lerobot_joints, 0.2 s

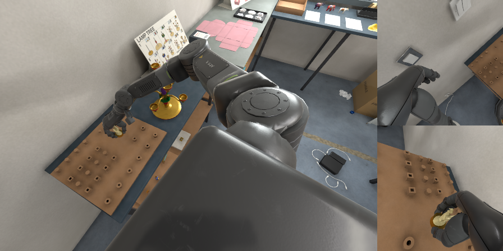R joints 70 41 -102 78 102 -28 -35, 509 -168 69, 0 0 -100, 52 86 0, 22, tips 15 29 124, 24 66 125, 6 65 125, -10 41 57, -21 41 52. L joints 101 44 -57 94 83 -116 46, 445 243 541, -26 0 -97, -97 0 26, 96, tips 15 12 123, 21 -106 124, 4 -106 125, -13 -107 122, -28 -104 102. Torso joints 380. Base. Head -55 57. Camera 34 -57 699, 31 -45 -84, -82 -58 0
{"right_j1.pos": 70.2, "right_j2.pos": 41.3, "right_j3.pos": -102.4, "right_j4.pos": 78.0, "right_j5.pos": 102.1, "right_j6.pos": -28.3, "right_j7.pos": -34.9, "right_grip.pos": 23, "right_thumb_x.pos": 15.1, "right_thumb_y.pos": 28.7, "right_thumb_z.pos": 123.6, "right_index_x.pos": 24.0, "right_index_y.pos": 65.9, "right_index_z.pos": 125.1, "right_middle_x.pos": 5.6, "right_middle_y.pos": 65.0, "right_middle_z.pos": 124.9, "right_ring_x.pos": -10.0, "right_ring_y.pos": 41.5, "right_ring_z.pos": 56.6, "right_little_x.pos": -21.4, "right_little_y.pos": 40.8, "right_little_z.pos": 51.5, "left_j1.pos": 101.5, "left_j2.pos": 44.2, "left_j3.pos": -57.1, "left_j4.pos": 93.5, "left_j5.pos": 83.3, "left_j6.pos": -115.7, "left_j7.pos": 45.7, "left_grip.pos": 100, "left_thumb_x.pos": 15.0, "left_thumb_y.pos": 12.0, "left_thumb_z.pos": 123.1, "left_index_x.pos": 21.1, "left_index_y.pos": -105.6, "left_index_z.pos": 124.2, "left_middle_x.pos": 4.0, "left_middle_y.pos": -106.2, "left_middle_z.pos": 125.3, "left_ring_x.pos": -12.6, "left_ring_y.pos": -106.9, "left_ring_z.pos": 121.5, "left_little_x.pos": -28.1, "left_little_y.pos": -104.4, "left_little_z.pos": 102.2, "t1.pos": 380.0, "forward.pos": 0.0, "left.pos": 0.0, "turn_left.pos": 0.0, "pan.pos": -54.9, "tilt.pos": 57.0}

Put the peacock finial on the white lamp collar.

{"right_j1.pos": 70.2, "right_j2.pos": 41.3, "right_j3.pos": -102.4, "right_j4.pos": 78.0, "right_j5.pos": 102.3, "right_j6.pos": -28.4, "right_j7.pos": -35.0, "right_grip.pos": 7, "right_thumb_x.pos": 19.4, "right_thumb_y.pos": 65.0, "right_thumb_z.pos": 106.8, "right_index_x.pos": 21.0, "right_index_y.pos": 45.9, "right_index_z.pos": 117.1, "right_middle_x.pos": 5.2, "right_middle_y.pos": 46.1, "right_middle_z.pos": 116.0, "right_ring_x.pos": -10.0, "right_ring_y.pos": 43.5, "right_ring_z.pos": 55.6, "right_little_x.pos": -21.1, "right_little_y.pos": 41.0, "right_little_z.pos": 51.4, "left_j1.pos": 101.5, "left_j2.pos": 44.2, "left_j3.pos": -57.1, "left_j4.pos": 93.5, "left_j5.pos": 83.3, "left_j6.pos": -115.7, "left_j7.pos": 45.7, "left_grip.pos": 100, "left_thumb_x.pos": 15.0, "left_thumb_y.pos": 12.0, "left_thumb_z.pos": 123.1, "left_index_x.pos": 21.1, "left_index_y.pos": -105.6, "left_index_z.pos": 124.2, "left_middle_x.pos": 4.0, "left_middle_y.pos": -106.2, "left_middle_z.pos": 125.3, "left_ring_x.pos": -12.6, "left_ring_y.pos": -106.9, "left_ring_z.pos": 121.5, "left_little_x.pos": -28.2, "left_little_y.pos": -104.4, "left_little_z.pos": 102.2, "t1.pos": 379.9, "forward.pos": 0.0, "left.pos": 0.0, "turn_left.pos": 0.0, "pan.pos": -54.9, "tilt.pos": 57.0}
